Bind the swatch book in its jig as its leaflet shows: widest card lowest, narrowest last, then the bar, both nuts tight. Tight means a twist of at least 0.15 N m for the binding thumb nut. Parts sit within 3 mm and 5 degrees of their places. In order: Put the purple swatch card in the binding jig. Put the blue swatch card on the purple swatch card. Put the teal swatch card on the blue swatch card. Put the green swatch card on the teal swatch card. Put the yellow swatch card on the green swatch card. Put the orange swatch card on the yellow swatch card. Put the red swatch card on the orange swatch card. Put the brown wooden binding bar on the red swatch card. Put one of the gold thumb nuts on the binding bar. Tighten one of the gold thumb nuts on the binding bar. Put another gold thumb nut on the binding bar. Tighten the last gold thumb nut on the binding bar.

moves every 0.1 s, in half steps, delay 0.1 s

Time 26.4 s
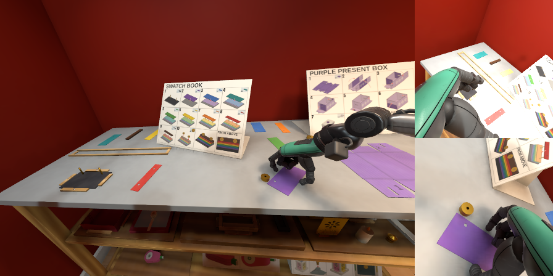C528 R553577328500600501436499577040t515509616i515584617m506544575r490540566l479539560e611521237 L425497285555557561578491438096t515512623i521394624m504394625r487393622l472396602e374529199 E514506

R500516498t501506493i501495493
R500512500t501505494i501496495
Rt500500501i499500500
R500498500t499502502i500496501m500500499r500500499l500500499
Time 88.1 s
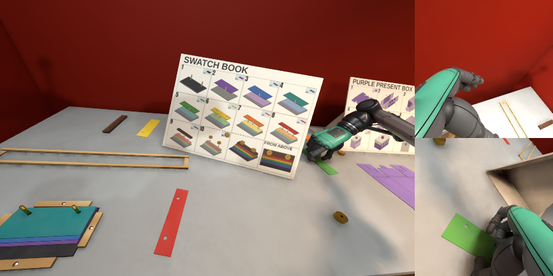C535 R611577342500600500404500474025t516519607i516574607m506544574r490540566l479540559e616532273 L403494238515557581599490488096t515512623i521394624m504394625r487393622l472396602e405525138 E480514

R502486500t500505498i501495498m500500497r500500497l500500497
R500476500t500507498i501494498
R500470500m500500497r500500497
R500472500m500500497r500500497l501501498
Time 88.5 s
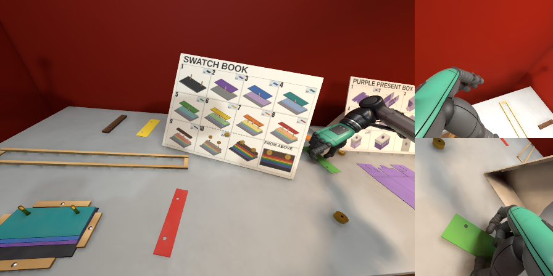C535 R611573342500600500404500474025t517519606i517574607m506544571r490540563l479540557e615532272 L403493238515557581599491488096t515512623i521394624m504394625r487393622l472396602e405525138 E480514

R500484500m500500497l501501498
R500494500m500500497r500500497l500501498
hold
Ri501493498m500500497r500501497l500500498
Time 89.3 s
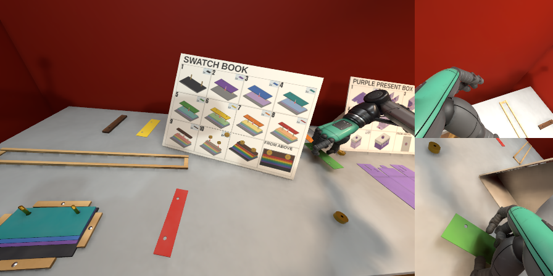C535 R612569343501600501403501478025t517519607i517574607m506544564r490541558l478541552e615531273 L403494238515557581599491488096t515512623i521394624m504394625r487393622l472396602e405525138 E480514

R514414535507542482500
R510388534509542476500
R503376528511538471500t500506499r499501499e486456509
R495370520511532471500e483446511
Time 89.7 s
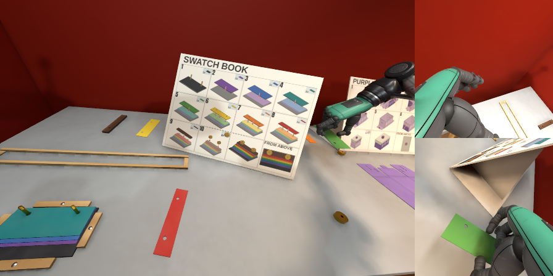C535 R614550350514599504401514506025t517519607i517574607m506545563r490542556l478542551e613526275 L403494238515557581599491488096t515512623i521394624m504394625r487393622l472396602e405525138 E480514

R489368515511528471500e475444515
R479370511509526474500e467440518
R466372508509524474500
R452372506511522477500
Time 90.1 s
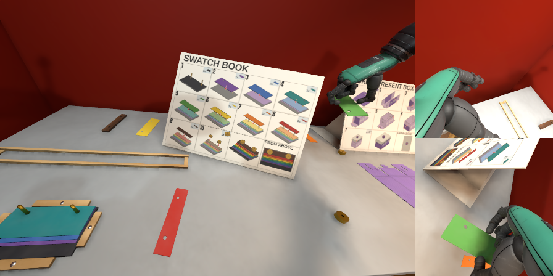C535 R612523353534594507409531528025t516519607i517574607m506545563r490542555l478542550e608515277 L403493238515557581599491488096t515512623i521394624m504394625r487393622l472396602e405525138 E480514

R440382503511520483500
R422394504510520491500
R408408505510520497500
R394426504510518503500e458458506
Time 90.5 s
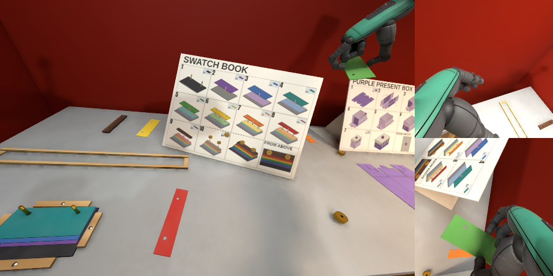C535 R598499353543590508417536544025t516519607i517574607m506545563r490542555l478542550e598502280 L403494238515557581599491488096t515512623i521394624m504394625r487393622l472396602e405525138 E480514

R384442500509518510500e466468504
R378460496507518514500e476482505
R374472497507518518500e482492507
R374488495505518520500e488500507
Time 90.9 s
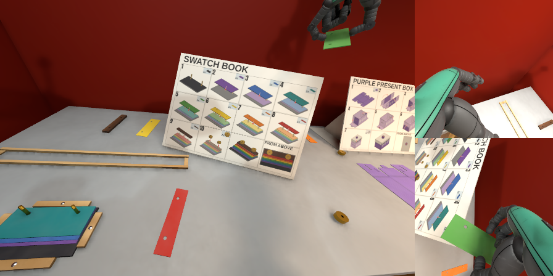C535 R573488352538592508422527556025t516519607i517574607m506545563r490542555l478542550e590495281 L403493238515557581599491488096t515512623i521394624m504394625r487393622l472396602e405525138 E480514

R373498491505518522500e494504508
R373508485503518522500e498508508
R373516481503518522500e498510508
R376526474501520522500e500512508
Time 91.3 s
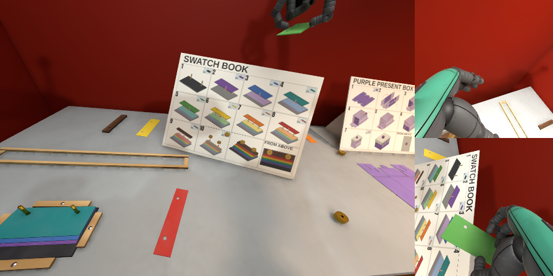C535 R546488348525597506427515567025t516519607i517574607m506545563r490542555l478542550e588495283 L403493238515557581599491488096t515512623i521394624m504394625r487393622l472396602e405525138 E480514

R380534470499520520500e500514508
R384542464499520518500e498510508
R388550458499522514500e494506508
R393558453497522512500e491506511
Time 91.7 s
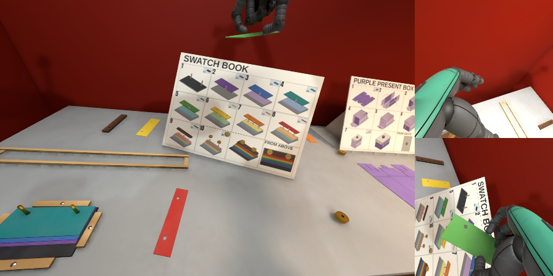C535 R521496339513599503437506577025t516519607i517574607m506545563r490542555l478542550e587497284 L403493238515557581599491488096t515512623i521394624m504394625r487393622l472396602e405525138 E480514

R395560449497522510500e485502511
R401566447496522508500e479500513
R405568443496520508500e473496513
R407572441496518506500e467494514
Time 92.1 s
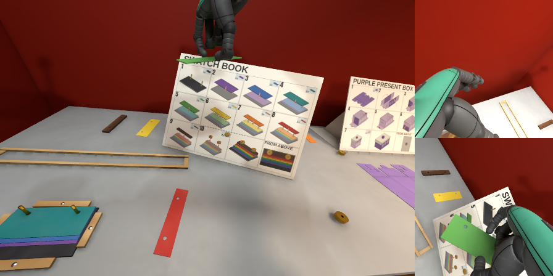C535 R500509327507600499450504586025t516519607i517574607m506545563r490542555l478542550e584498287 L403494238515557581599491488096t515512623i521394624m504394625r487393622l472396602e405525138 E480514

R409574441496518506500e457492514
R409574441498518506500e447490515
R411574441498516504500e439490515
R411572441498514504500e431492516
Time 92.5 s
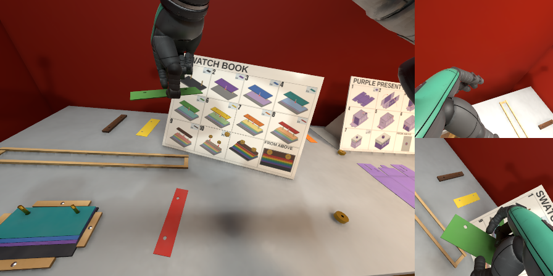C535 R481525313503600497461504592025t516519607i517574607m506545563r490542555l478542550e575496289 L403493238515557581599491488096t515512623i521394624m504394625r487393622l472396602e405525138 E480514

R413574440498514504500e423494514
R413574440500514506500e416496510
R411574439500512506500e408498505
R413574436502514504500e400500499
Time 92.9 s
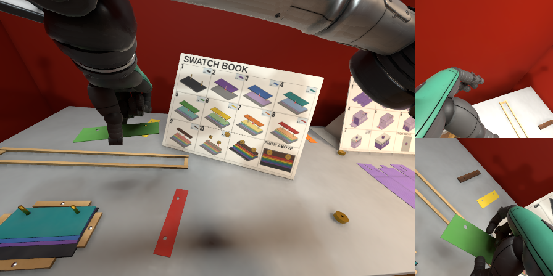C535 R463541300499600496470504595025t516519607i517574607m506545563r490542555l478542550e558494291 L403493238515557581599491488096t515512623i521394624m504394625r487393622l472396602e405525138 E480514

R415572436502516504500e394506494
R421568438504516504500e395508485
R429564442504516504500
R443550451504514502500e415528486
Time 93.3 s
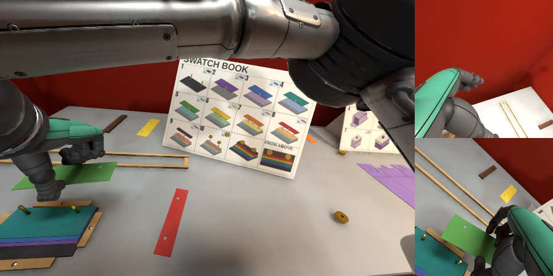C535 R446556286497600498481502598025t516519607i517574607m506545563r490542555l478542550e536495289 L403493238515557581599491488096t515512623i521394624m504394625r487393622l472396602e405525138 E480514

R458540460504512500500e432546498
R474526471504510500500e454542502
R485516481502506502500e472528501
R493506490e486512499
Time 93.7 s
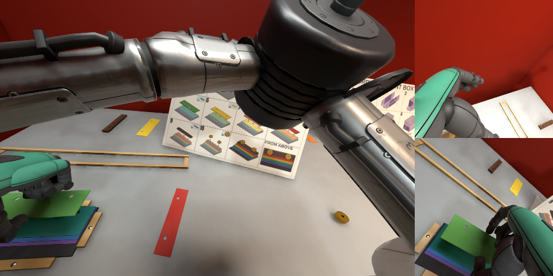C535 R438564278497600500490499599025t516519607i517574607m506545563r490542555l478542550e521503286 L403493238515557581599490488096t515512623i521394624m504394625r487393622l472396602e405525138 E480514

hold
R500498500500500500500
hold
R500500500
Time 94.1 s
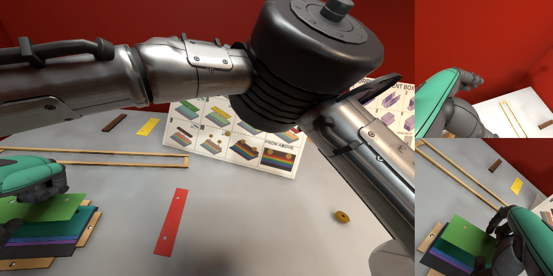C535 R438564277496600500490499600025t516519607i517574607m506545563r490542555l478542550e520503286 L403493238515557581599491488096t515512623i521394624m504394625r487393622l472396602e405525138 E480514

R500504500502502502500
R500508502e500514508
R500510502502502502500e497524510
R500510500e499522510
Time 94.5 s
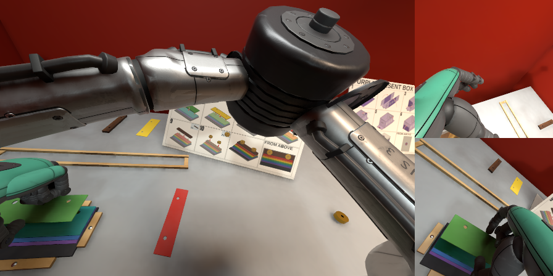C535 R437566278495600501491498600025t516519607i517574607m506545563r490542555l478542550e519505287 L403494238515557581599490488096t515512623i521394624m504394625r487393622l472396602e405526139 E480514

R500510498e498516506
R500504500
R502508500
R502504502
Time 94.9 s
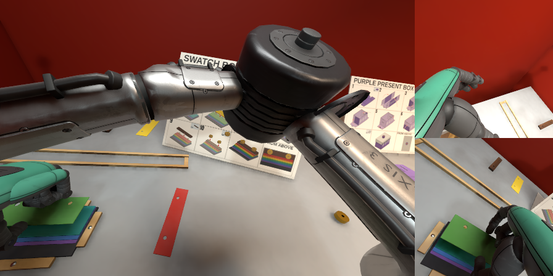C535 R437567277495600502492498600025t516519607i517574607m506545563r490542555l478542550e519508288 L403493238515557581599491488096t515512623i521394624m504394625r487393622l472396602e405525138 E480514

R500502502
R498502500
R498502498
R500502496
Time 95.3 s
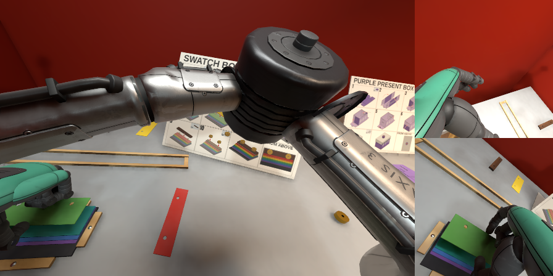C535 R437567278495600502492498600025t516519607i517574607m506545563r490542555l478542550e519508288 L403493238515557581599491488096t515512623i521394624m504394625r487393622l472396602e405525138 E480514

R502502496
R502502498
hold
R500500502
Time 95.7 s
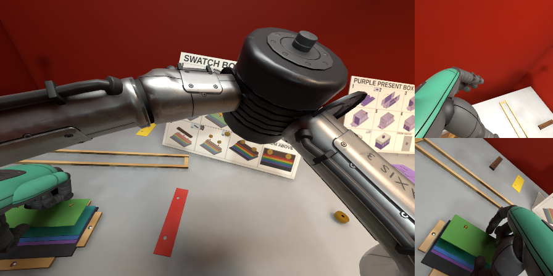C535 R437568277495600502492498600025t516519607i517574607m506545563r490542555l478542550e519509288 L403493238515557581599491488096t515512623i521394624m504394625r487393622l472396602e405525138 E480514

hold
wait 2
R502504500 L502496496
R502508500 L504494492502500500500
R502506500 L507488484504500498500
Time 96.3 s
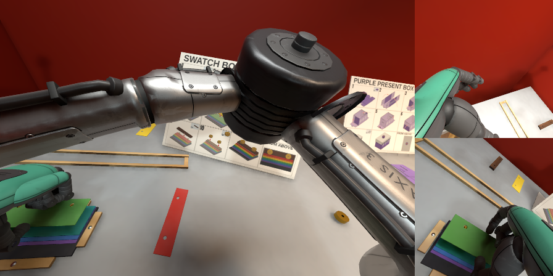C535 R437568277495600502492498600025t516519607i517574607m506545563r490542555l478542550e519509288 L403493237515557581599491488096t515512623i521394624m504394625r487393622l472396602e405525138 E480514

R500504500 L509484478506500498500
L513480471510500497500
R498502500e496516504 L514478467510502497500
R498502498e494524506 L516476463510502497500
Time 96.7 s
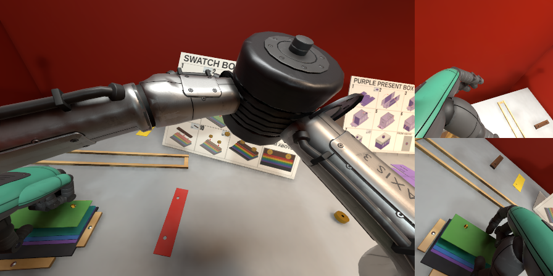C535 R438569277495600502492498600025t516519607i517574607m506545563r490542555l478542550e519509288 L405490233516553583599490488096t515512623i521394624m504394625r487393622l472396602e406527137 E480514

R498504496e494520504 L518476461510502497500
R502506496 L520478459512502497500
R504504500 L522478459512502497500
R504504502 L522480461510504497500
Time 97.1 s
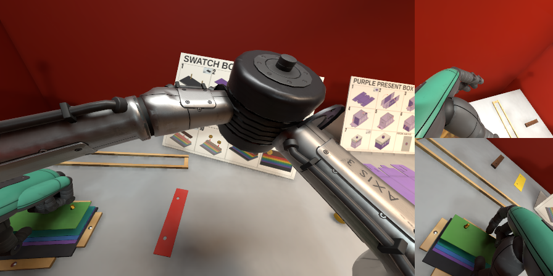C535 R437570277495600502492498600025t516519607i517574607m506545563r490542555l478542550e518513289 L409485226518546587598490486096t515512623i521394624m504394625r487393622l472396602e408531135 E480514

R502506504 L520484463510504497500
R500510502 L518488467508502498500
R498512498 L515490473506502498500
R498510498 L511492481504502500500
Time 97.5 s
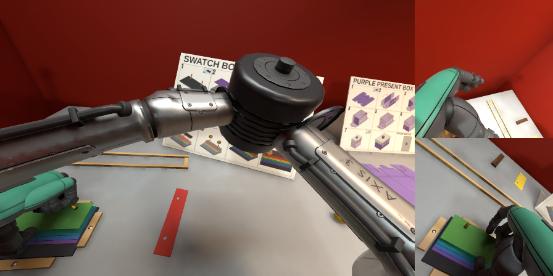C535 R438572278495600502492498600025t516519607i517574607m506545563r490542555l478542550e518514290 L414481218520539590598489483096t515512623i521394624m504394625r487393622l472396602e409535134 E480514

R500508500t500505498i501495499 L507494488504502500500
R500502500t500502500i500498500 L504496494
Rt500499500i500501500 L502498498
R500494500t499498501
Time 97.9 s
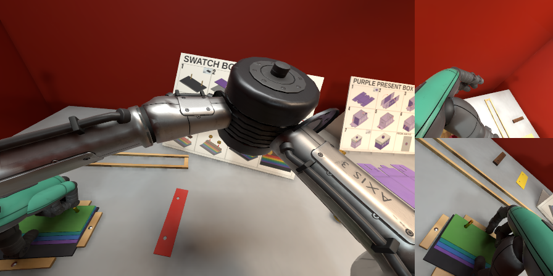C535 R437574277495600502492498600025t516519607i517574608m506545563r490542555l478542550e518515290 L416480215521537591598489482096t515512623i521394624m504394625r487393622l472396602e410536134 E480514

R500490500t499497501i500502500
R500474500t499496501i499505501m500499504r500498502l500499501
R504460502500502500500t500500499i499501500m500500506r500498506l501498505
R529442519500510500500m500500506l500498504
